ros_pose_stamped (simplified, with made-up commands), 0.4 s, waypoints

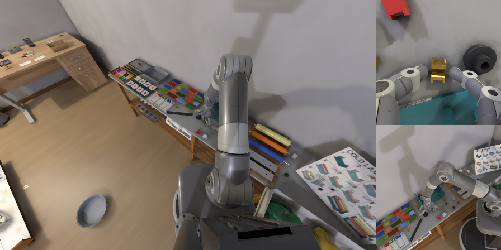R 602 -48 23, 0 0 -100, 92 39 0, 35, tips 0 -30 176, 30 125 157, 0 28 178, -30 125 157. Base. Camera 10 151 897, 54 -4 -84, -8 -100 0
pose: {position: {x: 0.6018, y: -0.0485, z: 0.0226}, orientation: {x: -0.551, y: -0.834, z: 0.000, w: 0.001}}
gripper: {position: 0.0346}
thumb: {thumb_x: 0.0000, thumb_y: -0.0299, thumb_z: 0.1756}
index: {index_x: 0.0303, index_y: 0.1247, index_z: 0.1568}
middle: {middle_x: 0.0000, middle_y: 0.0280, middle_z: 0.1778}
ring: {ring_x: -0.0303, ring_y: 0.1246, ring_z: 0.1568}
base: {forward: 0.0000, left: 0.0000, turn_left: 0.000}

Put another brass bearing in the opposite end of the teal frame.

pose: {position: {x: 0.6022, y: -0.0475, z: 0.0229}, orientation: {x: -0.551, y: -0.834, z: -0.001, w: 0.000}}
gripper: {position: 0.0208}
thumb: {thumb_x: 0.0000, thumb_y: -0.0251, thumb_z: 0.1751}
index: {index_x: 0.0303, index_y: 0.1237, index_z: 0.1583}
middle: {middle_x: 0.0000, middle_y: 0.0210, middle_z: 0.1768}
ring: {ring_x: -0.0303, ring_y: 0.1239, ring_z: 0.1574}
base: {forward: 0.0004, left: 0.0000, turn_left: 0.001}
